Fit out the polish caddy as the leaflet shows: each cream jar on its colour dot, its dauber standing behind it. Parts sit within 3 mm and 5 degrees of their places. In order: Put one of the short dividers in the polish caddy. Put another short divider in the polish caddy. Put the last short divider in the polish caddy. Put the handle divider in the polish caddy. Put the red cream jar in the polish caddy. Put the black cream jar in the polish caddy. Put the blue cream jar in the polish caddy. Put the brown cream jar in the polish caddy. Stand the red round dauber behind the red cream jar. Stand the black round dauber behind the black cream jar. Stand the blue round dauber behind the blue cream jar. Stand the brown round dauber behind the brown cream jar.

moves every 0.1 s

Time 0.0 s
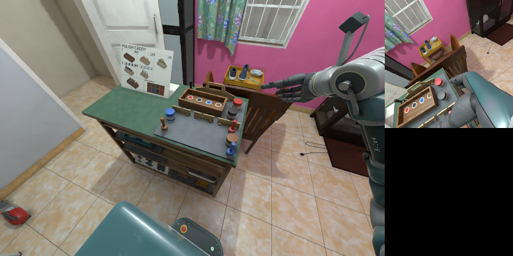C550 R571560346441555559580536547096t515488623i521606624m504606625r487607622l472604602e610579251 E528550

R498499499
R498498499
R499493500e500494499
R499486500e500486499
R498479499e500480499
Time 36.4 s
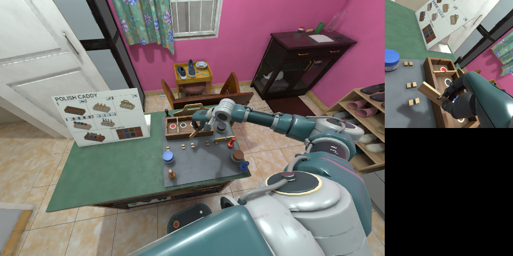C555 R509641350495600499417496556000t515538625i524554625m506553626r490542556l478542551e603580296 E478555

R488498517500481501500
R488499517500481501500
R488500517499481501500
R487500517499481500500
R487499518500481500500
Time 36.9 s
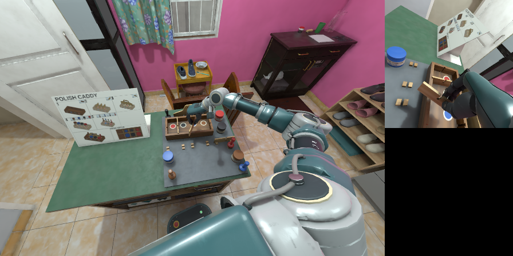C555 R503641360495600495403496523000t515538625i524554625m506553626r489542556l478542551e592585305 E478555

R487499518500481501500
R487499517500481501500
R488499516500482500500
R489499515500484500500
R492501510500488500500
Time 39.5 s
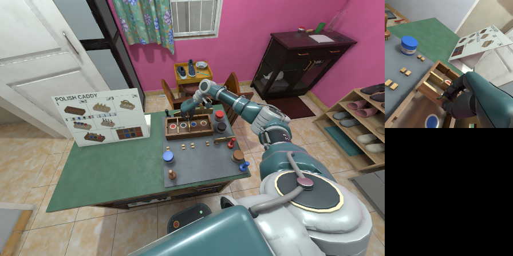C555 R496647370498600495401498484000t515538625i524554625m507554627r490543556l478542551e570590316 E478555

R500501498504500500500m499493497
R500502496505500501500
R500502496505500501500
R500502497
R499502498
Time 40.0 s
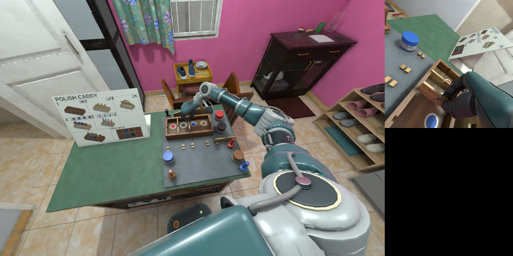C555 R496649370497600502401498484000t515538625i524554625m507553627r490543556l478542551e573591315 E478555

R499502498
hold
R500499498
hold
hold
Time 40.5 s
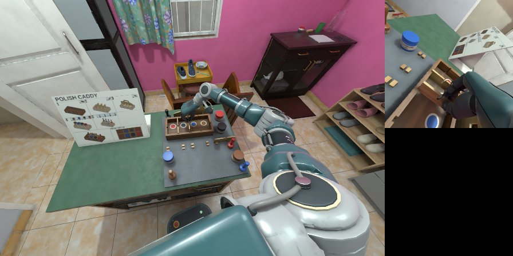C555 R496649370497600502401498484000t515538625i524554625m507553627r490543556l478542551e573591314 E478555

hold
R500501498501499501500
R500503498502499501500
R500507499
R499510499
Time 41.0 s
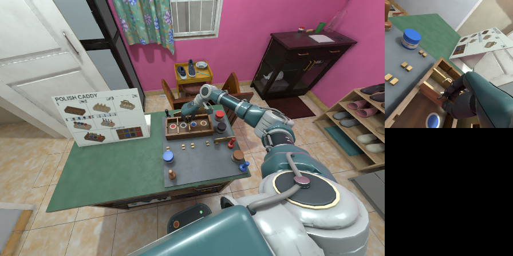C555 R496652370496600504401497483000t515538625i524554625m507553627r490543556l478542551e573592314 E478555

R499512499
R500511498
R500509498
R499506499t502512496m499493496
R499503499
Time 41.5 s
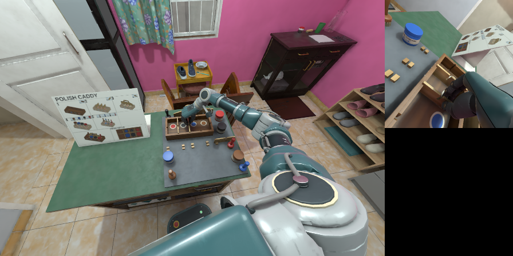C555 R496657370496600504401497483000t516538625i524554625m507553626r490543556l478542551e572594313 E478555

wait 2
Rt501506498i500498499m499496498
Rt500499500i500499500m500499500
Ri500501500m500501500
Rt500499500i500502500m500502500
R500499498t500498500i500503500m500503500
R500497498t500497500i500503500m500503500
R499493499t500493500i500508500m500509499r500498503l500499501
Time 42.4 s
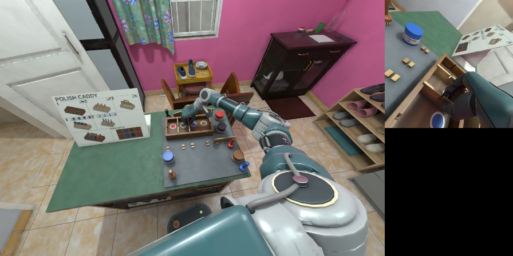C555 R496657369496600504401497483007t516535625i524558626m507557626r490543556l478542551e572594313 E478555

R499489499i500506500r500499503l501498505
R499485499r500498506l500499504
R500484498500499500500r500500504l500499503
R504485496500493500500m499500500r500500504l500500502
R509488494499487500500t499500500r500500502
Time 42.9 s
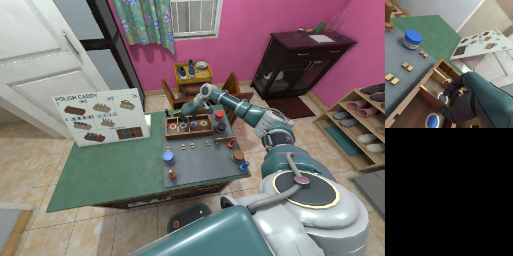C555 R497650369496600504402497479020t516529625i524563626m507564625r490541562l478540556e573592314 E478555

R514492492499483500500r500500502l501500502
R518497489499482500500r500500502
R521499488499482500500l500500502
R522500487499482499500r500499501l500500502e504494501
R521499487499482499500r500499501
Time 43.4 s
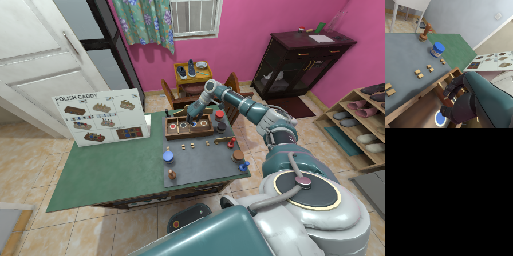C555 R507648364496600501414497449020t515529625i524563626m506564625r490541565l478539559e575589314 E478555

R521499488499482499500
R520499488499482500500
R521499488499482500500
R521500487499482499500
R521500487500482499500
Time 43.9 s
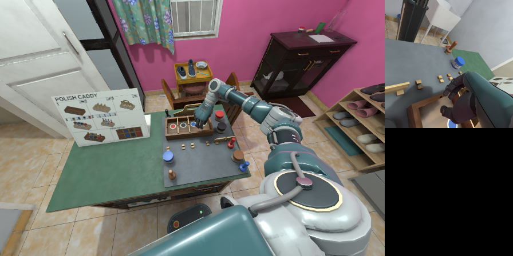C555 R518648358496600498436496423020t515529625i524563626m506564625r490540566l478539560e577587314 E478555

R521499488500482499500
R521499488499482499500
R520500488499482500500
R520501487499482500500
R521502487499482499500
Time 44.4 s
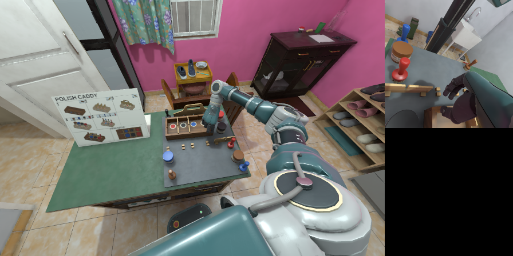C555 R530648352497600497466496406020t515529625i524563626m506564625r490540566l478539560e581586313 E478555

R521502488499482499500
R520503488499482499500e506494499
R520503488499482499500
R520503488499482499500
R519505488500483500500
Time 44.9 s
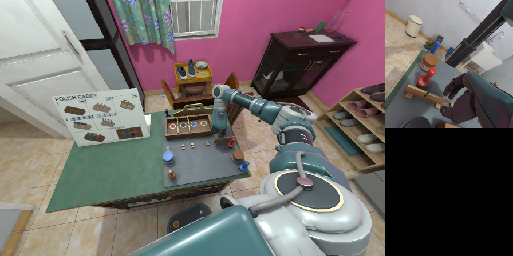C555 R541650346500600495500495400020t515529625i524563626m506564625r490540566l478539560e585583312 E478555

R515504489500486500500
R512503492499490499500
R506501496500495499500
R501500498500498500500
hold
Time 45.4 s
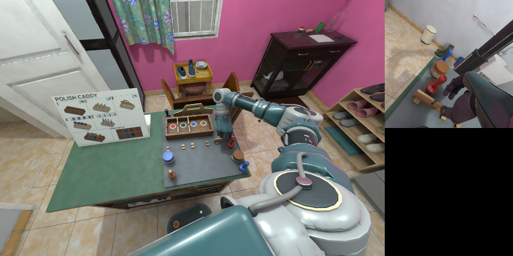C555 R547652343501600495516495401020t515529625i524563626m506564625r490540566l478539560e587583310 E478555

hold
hold
R499505500
R498511501
R498516500
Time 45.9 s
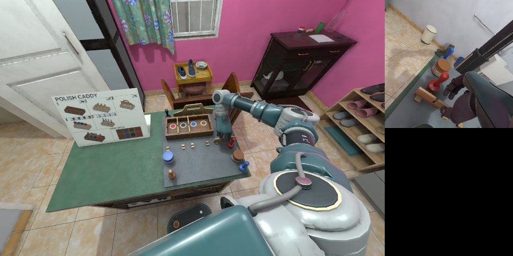C555 R546655344501600494516494401020t515529625i524563626m506564625r490540566l478539560e586584310 E478555

R499517499
R500514498
R500508498
R499503499
hold
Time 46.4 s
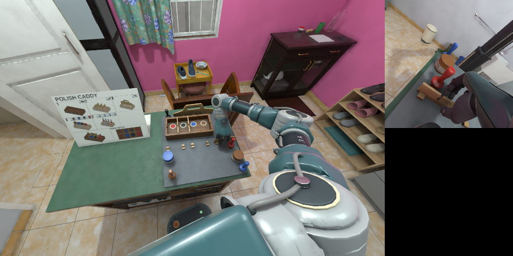C555 R546660344501600494516494401020t515529625i524563626m506564625r490540566l478539560e584587310 E478555

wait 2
Rt500507500i500494500m500495500
hold
Rt500507500i500494500m500495500
Rt500507500i500494500m500495500
Rt500506500i500494500m500495500
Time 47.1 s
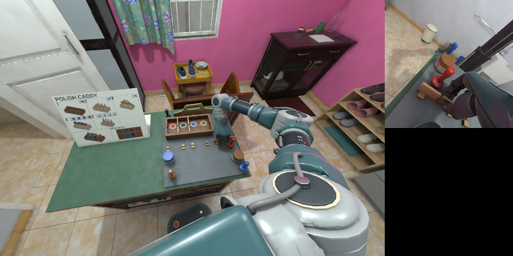C555 R546660344501600494516494401005t515537625i524556626m506558626r490540566l478539560e584587311 E478555

Rt500506499i500494499m500494499
R500495498t500502499i499499499m500494500
R500487498t501508498i499496499m500498499
R499480500500504500500t501513496i498494498m500498498r500500498l501500498
R497478501500510499500t502517494i498492497m500496496r500500497
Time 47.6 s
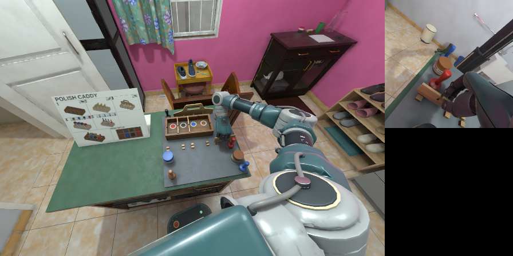C555 R546656344501600494514494401001t515539625i524554626m506555626r490540566l478539559e585585310 E478555

R495479502500516499500t501515495l501500497
R494480503499518499500t502514495m499493497r500500497
R493481504499518500500t502513495r500500497l501500498
R492482505500518500500l501500498
R491484505500518499500r500500497l500500498
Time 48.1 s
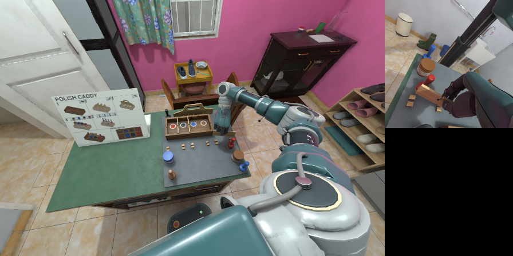C555 R543645346500600493482494402000t514539625i524554626m506555625r490540561l479540555e588582310 E478555

R490486506499518499500
R488489508499518499500m500494497r500501497l500500498e499496502
R487491509500518500500
R486492510500518500500r500501498l500501498
R486494510500518499500
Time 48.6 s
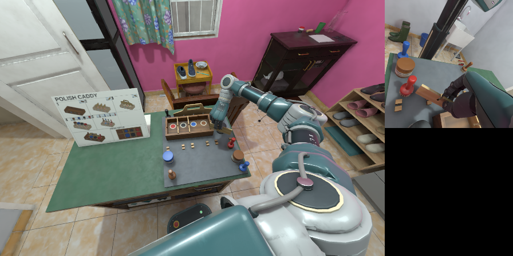C555 R537639351499600492450493414000t514539625i524554626m506555625r490541558l479540553e588581310 E478555

R484497511500518499500
R483499512500518499500r500501499l500501499
R482499513500518499500
R482499513500518500500
R483500512500518500500i499493498r499502499
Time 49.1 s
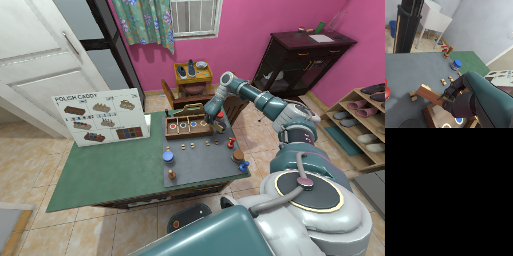C555 R528639359498600491424493436000t514539625i524554626m506555625r490542556l478541551e585582312 E478555

R483501512500518499500
R482501512500518499500
R482502513501518499500
R483502513501518499500e497500502
R483502512500518500500
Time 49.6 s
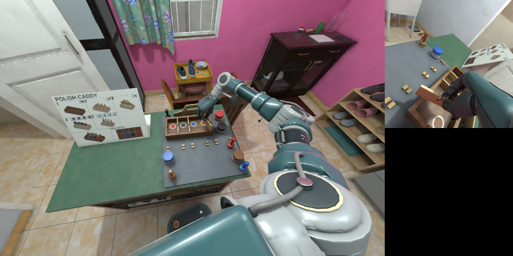C555 R519640366497600492406494465000t514539625i525554626m506555625r490543556l478541551e583584313 E478555

R483502512500518500500
R485502510500516500500
R489504507501511500500
R495508502501505500500
R498508499
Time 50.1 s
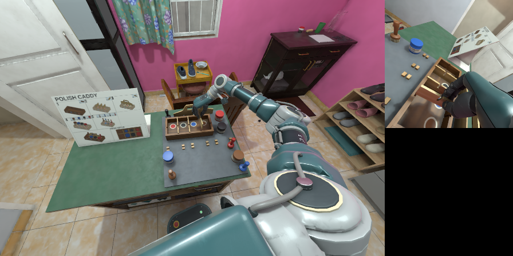C555 R512643372495600492401494488000t514539625i525554626m506555625r490543556l478541551e581585313 E478555

hold
hold
hold
hold
hold
R500500499499502499500
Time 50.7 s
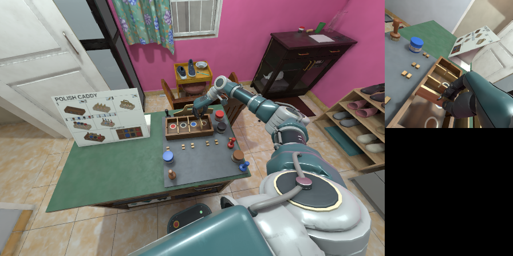C555 R512644372495600492401494488000t514539625i525554626m506555625r490543556l478541551e581586313 E478555

R500501499499505499500
R500502499499506499500
R501502499498505499500
R500504499t503514495
R499505499500501500500
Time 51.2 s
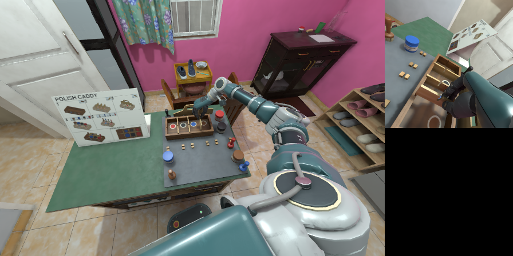C555 R513646372496599490400495496000t515539625i525554626m506555625r490543556l478541551e581586312 E478555

R499505499
R499503499
R499502499
R499500500
R500500499502500500500
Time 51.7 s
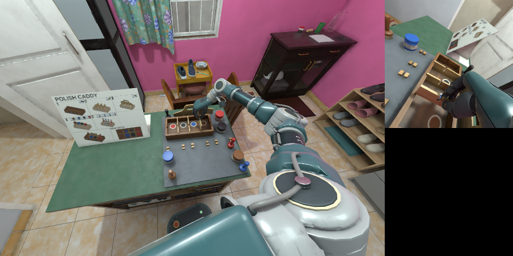C555 R513647373496599491400495497000t515539625i525554626m506555625r490543556l478541551e580587312 E478555

R500500497504500500500
R500501496505500501500
R500502497505500501500
R500503497
R499502497
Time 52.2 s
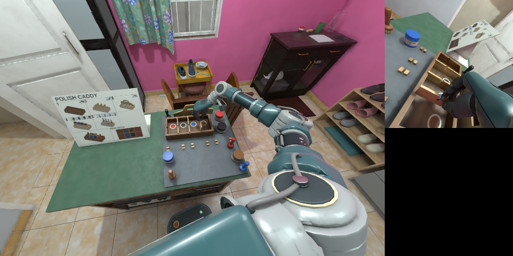C555 R513649372495600497400495496000t515539625i525554626m506555625r490543556l478541551e583588310 E478555

R499501498
hold
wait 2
R499501499
R499504499500500499500
R499508499
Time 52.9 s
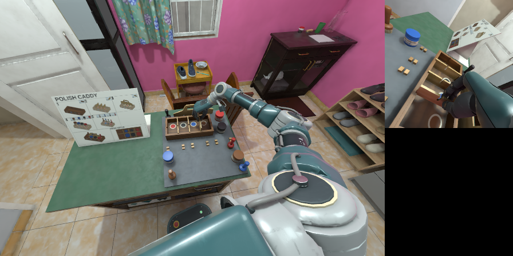C555 R513650372495600497400495496000t515539625i525554626m506555625r490543556l478541551e583588310 E478555

R499510498
R500512498
R500512498
R499510499
R499506499
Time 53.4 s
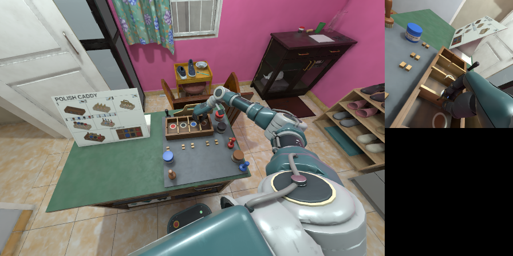C555 R513656372495600497400495496000t515539625i525554626m506555625r490543556l478541551e581591310 E478555

R499502499
hold
hold
R500501498t502507498i499496498m500497498
Rt499500500i500499500m500499500
Rt500499500i500501500m500501500
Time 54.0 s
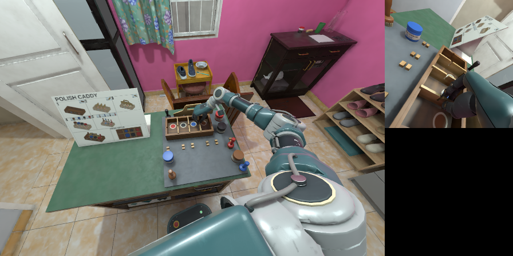C555 R512657372495600497400495496001t515538625i525554626m506556625r490543556l478541551e580591310 E478555

Rt500499500i500502500m500502500
R499499499t501498500i500503500m500503500
R499497499t500498500i500503500m500503500
R499492499t500492499i499509499m500508500r500498504l500500502
R500488498m500506500r500499503l500499503e503493502
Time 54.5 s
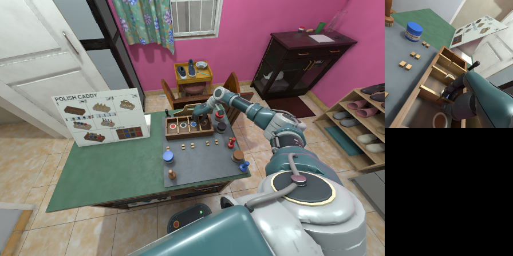C555 R512656372496600497400495496010t515534625i525559626m506561625r490543556l478541551e581591310 E478555

R500484498t500495500i499506500m500503500r500498507l501497504e504491502
R499483499500501500500i500502500r500500504l501498505e504492502
R498484501500507500500r500500504l500500503
R498486504501513500500i500499500r500500502l500501503
R497486504501517500500r500500502l501500502
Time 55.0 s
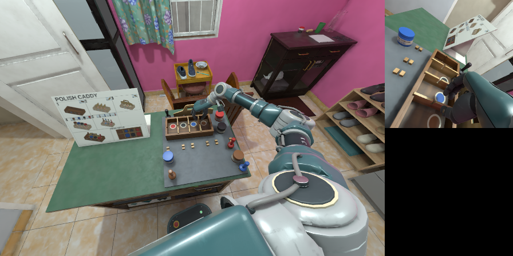C555 R512648373495600498400495506020t515529625i524564625m506564625r490541563l478540557e585586310 E478555

R497486504500519500500
R497486505500519500500r500499501
R498486505501518499500r500499501l500500501
R497486505501518499500
R497487505501518500500
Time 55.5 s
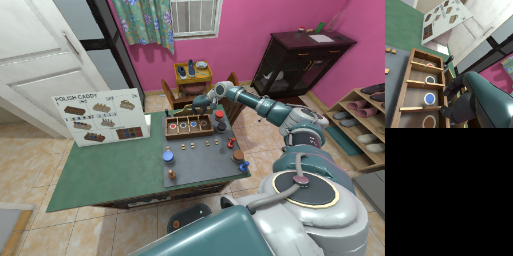C555 R511641376496600500408496540019t515529625i524564626m506564625r490540565l479539560e590582308 E478555

R497488506501519500500r500500501
R497490506501519500500
R495492507500518500500
R495494509500518500500
R494496511501518500500
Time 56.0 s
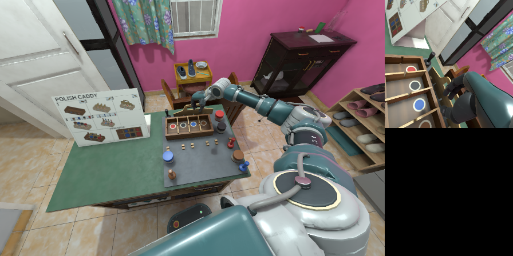C555 R509636381496600502427496568019t515529625i524564626m506564625r490540566l478539560e590581309 E478555

R495497511501519500500
R494498512501519500500
R494499512501519499500e487504508
R494499512501518499500
R495499513501518500500
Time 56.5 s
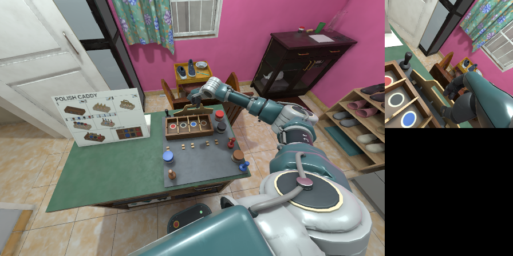C555 R507635389498600504455495589019t515529625i524564626m506564625r490540566l478539560e584584312 E478555

R495499512501518500500
R495499512501518499500
R495500509500515499500
R496500506500511500500
R498499503
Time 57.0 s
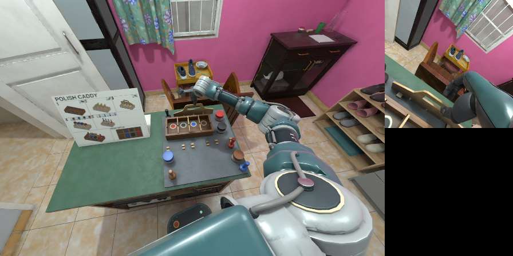C555 R505636395499600505483495598019t515529625i524564626m506564625r490540566l478539560e575587315 E478555

hold
hold
hold
R498504498
R498510498
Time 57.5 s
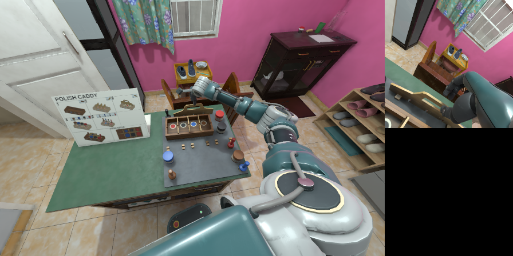C555 R504637395499600505484495599019t515529625i524564626m506564625r490540566l478539560e575588316 E478555

R498515498
R499515498
R500512498
R500507498
hold
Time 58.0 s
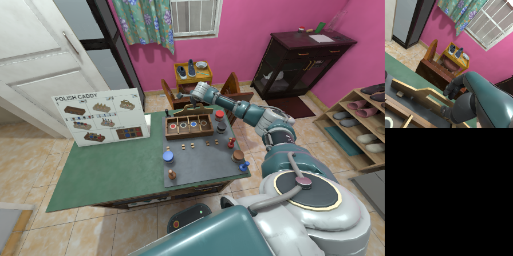C555 R504643395499600505484495599019t515529625i524564626m506564625r490540566l478539560e574590315 E478555

hold
hold
Rt500507500i500494500m500495500
hold
Rt500507500i500494500m500495500
Rt500507500i500494500m500495500
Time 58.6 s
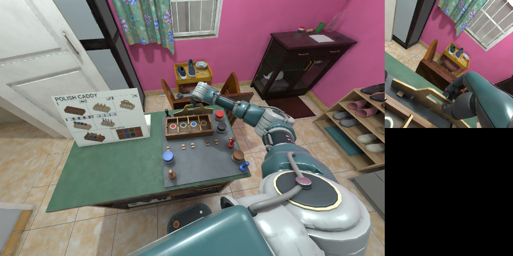C555 R504643395499600505484495599006t515536625i524557626m506558625r490540566l478539560e574591315 E478555

Rt500506500i500494500m500495500
Rt500506499i500494499m500495500
R499495499t500504499i499497499m500499500
R499487499t501509497i498496498m500498498r500500499l500500499
R499474497500501500500t501514495i498494498m499496497r500500497l501500497
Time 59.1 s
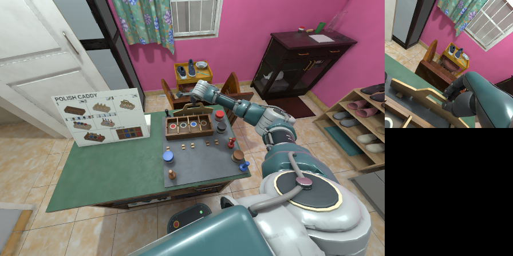C555 R504640395499600505484495599001t515539625i524555626m507556626r490540566l478539559e574590315 E478555

R498461492t502515494i498493497m499494497
R496458482500501501500t502514495i498492497r500500497l501501497e510485502
R493464470500501501500r500500497l501500497e511488500
R490476459500501501500l501500498e512494496
R488489452499501501500r500500497l500500498
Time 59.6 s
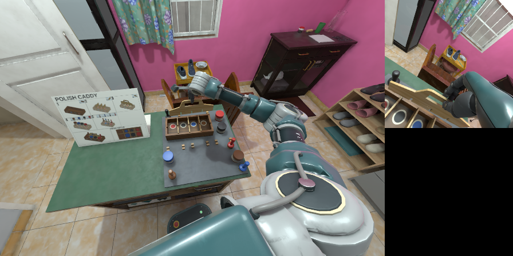C555 R501622381497600506486494599000t514540625i524554626m506556625r490540561l479539555e579584315 E478555

R489498451
R489501455499501500500r500501497l500500498
R492503467
R496508484i499493498r500501498l500501498
R498509496
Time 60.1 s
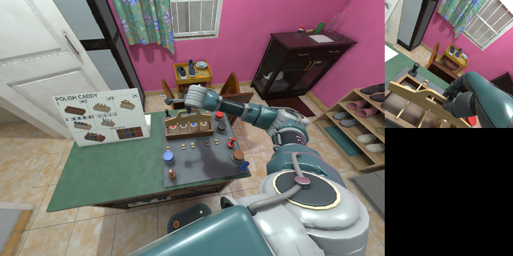C555 R497625365497600505487495599000t514540625i524554626m506556625r490541558l478540552e581587312 E478555

hold
Ri498493497r500501499l500501499
hold
hold
R500499498
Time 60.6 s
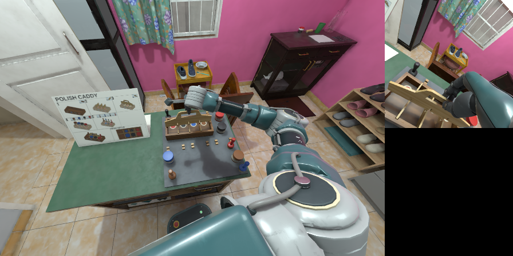C555 R497625365497600505487495599000t514540625i524554626m506556625r490542556l478542551e581588312 E478555

hold
hold
hold
R499500499501502501500
R499501499502504501500
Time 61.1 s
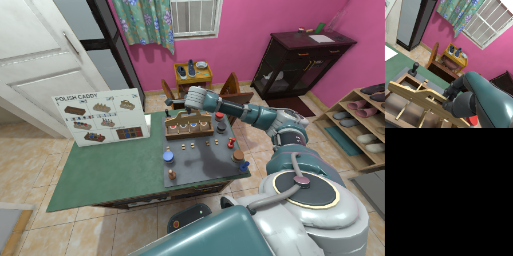C555 R497626365496600506489494599000t514540625i524554626m506556625r490542556l478542551e581588312 E478555

R499502498502504500500
R499502498501504500500
hold
hold
hold
